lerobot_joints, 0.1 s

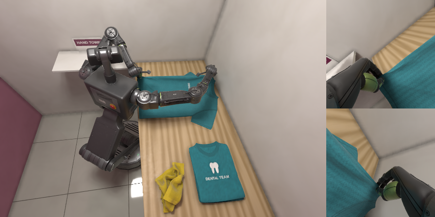R joints 96 59 -99 57 103 -37 -45, 664 -510 110, 35 -32 -88, 84 52 15, 1, tips 16 41 123, 21 58 126, 4 56 126, -12 49 122, -27 51 109. L joints 119 0 -101 128 82 -102 153, 327 -11 111, 15 -1 -99, -89 -44 -13, 0, tips 15 -46 121, 16 -60 125, 3 -58 124, -13 -54 121, -28 -57 109. Torso joints 304. Base. Camera -452 -531 1020, 53 20 -82, 44 -89 7
{"right_j1.pos": 96.5, "right_j2.pos": 58.9, "right_j3.pos": -98.9, "right_j4.pos": 57.2, "right_j5.pos": 102.6, "right_j6.pos": -37.0, "right_j7.pos": -45.0, "right_grip.pos": 1, "right_thumb_x.pos": 16.1, "right_thumb_y.pos": 41.3, "right_thumb_z.pos": 123.3, "right_index_x.pos": 21.1, "right_index_y.pos": 57.9, "right_index_z.pos": 126.5, "right_middle_x.pos": 4.3, "right_middle_y.pos": 55.9, "right_middle_z.pos": 125.6, "right_ring_x.pos": -12.3, "right_ring_y.pos": 49.3, "right_ring_z.pos": 121.9, "right_little_x.pos": -27.2, "right_little_y.pos": 50.9, "right_little_z.pos": 109.3, "left_j1.pos": 118.8, "left_j2.pos": -0.4, "left_j3.pos": -101.3, "left_j4.pos": 128.2, "left_j5.pos": 81.8, "left_j6.pos": -101.5, "left_j7.pos": 152.9, "left_grip.pos": 0, "left_thumb_x.pos": 15.0, "left_thumb_y.pos": -46.1, "left_thumb_z.pos": 120.7, "left_index_x.pos": 16.0, "left_index_y.pos": -60.1, "left_index_z.pos": 124.7, "left_middle_x.pos": 3.1, "left_middle_y.pos": -58.2, "left_middle_z.pos": 124.0, "left_ring_x.pos": -12.7, "left_ring_y.pos": -54.1, "left_ring_z.pos": 121.5, "left_little_x.pos": -28.0, "left_little_y.pos": -56.7, "left_little_z.pos": 109.3, "t1.pos": 304.0, "forward.pos": 0.0, "left.pos": 0.0, "turn_left.pos": 0.0}

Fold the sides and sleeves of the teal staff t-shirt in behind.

{"right_j1.pos": 97.5, "right_j2.pos": 59.3, "right_j3.pos": -98.5, "right_j4.pos": 57.4, "right_j5.pos": 102.8, "right_j6.pos": -38.0, "right_j7.pos": -45.1, "right_grip.pos": 0, "right_thumb_x.pos": 17.8, "right_thumb_y.pos": 58.4, "right_thumb_z.pos": 116.5, "right_index_x.pos": 20.1, "right_index_y.pos": 43.5, "right_index_z.pos": 121.2, "right_middle_x.pos": 4.6, "right_middle_y.pos": 49.6, "right_middle_z.pos": 122.4, "right_ring_x.pos": -12.3, "right_ring_y.pos": 49.2, "right_ring_z.pos": 121.9, "right_little_x.pos": -27.0, "right_little_y.pos": 50.8, "right_little_z.pos": 109.3, "left_j1.pos": 121.3, "left_j2.pos": -0.1, "left_j3.pos": -100.5, "left_j4.pos": 128.1, "left_j5.pos": 83.5, "left_j6.pos": -101.1, "left_j7.pos": 151.7, "left_grip.pos": 0, "left_thumb_x.pos": 20.4, "left_thumb_y.pos": -75.9, "left_thumb_z.pos": 101.7, "left_index_x.pos": 20.1, "left_index_y.pos": -37.7, "left_index_z.pos": 114.8, "left_middle_x.pos": 4.9, "left_middle_y.pos": -49.1, "left_middle_z.pos": 119.7, "left_ring_x.pos": -12.7, "left_ring_y.pos": -54.0, "left_ring_z.pos": 121.5, "left_little_x.pos": -27.8, "left_little_y.pos": -57.5, "left_little_z.pos": 109.3, "t1.pos": 303.5, "forward.pos": 0.0, "left.pos": 0.0, "turn_left.pos": 0.0}
